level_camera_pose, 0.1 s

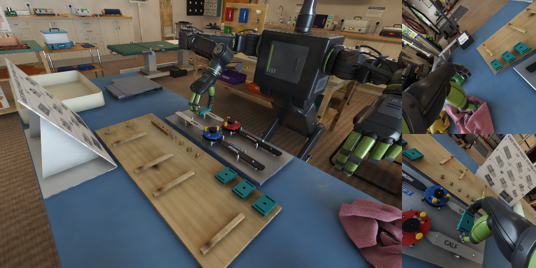R 21 355 730, -1 100 -1, -75 -1 -66, 53, tips 15 12 124, 24 80 125, 7 80 125, -10 42 56, -22 42 51. L 328 259 323, 1 100 0, 75 -1 66, 71, tips 15 -4 125, 24 -89 125, 6 -90 126, -10 -40 66, -21 -39 60. Base. Camera 440, 2 55 84, 100 -4 0
R505589433499600499425499434053t500500500i500500500m500500500r500500500l500500500 L582565331501600500575499566071t500500500i500500500m500500500r500500500l500500500 B500500500

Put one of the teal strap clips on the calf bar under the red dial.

R504589446500600500425500434038t502517498i499491499m500492499r500500501 Lm500501500r500501500l501500500
